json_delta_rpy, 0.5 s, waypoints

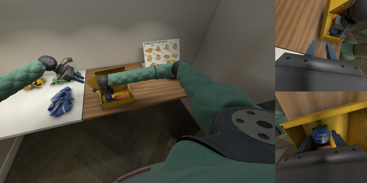R 718 -99 38, 6 -2 -100, 99 -15 6, 69. L 838 32 215, -7 -61 -79, -99 14 -2, 34. Camera 138 -38 717, 60 -33 -73, -48 -88 1

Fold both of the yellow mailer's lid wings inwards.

{"right": {"position": {"x": -0.3, "y": -4.9, "z": 58.7}, "rotation": {"roll": 0.8, "pitch": 0.0, "yaw": 0.0}, "grip": 0.65}, "left": {"position": {"x": 0.3, "y": -0.5, "z": -0.2}, "rotation": {"roll": -0.1, "pitch": 0.0, "yaw": -0.1}}}
